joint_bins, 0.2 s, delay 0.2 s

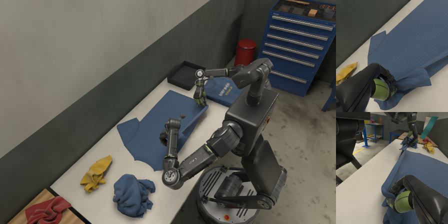R joints 59 47 -69 80 114 -88 -56, 396 -213 74, -46 -4 -89, -4 100 -2, 3, tips 16 40 123, 21 59 125, 4 58 125, -13 54 121, -27 55 109. L joints 41 59 -47 129 54 -91 57, 377 229 113, -29 -2 -96, -96 -1 29, 2, tips 16 -41 123, 20 -58 125, 4 -57 125, -12 -53 122, -27 -55 109. Torso joints 437. Base. Camera -175 883 1294, 45 -52 -73, -80 -60 -6

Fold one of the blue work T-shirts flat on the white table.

130 119 127 110 130 119 123 0 128 128 128 128 128 128 128 128 128 128 128 128 128 128 128 131 122 126 113 132 130 115 0 128 128 128 128 128 128 128 128 128 128 128 128 128 128 128 128 128 128 128
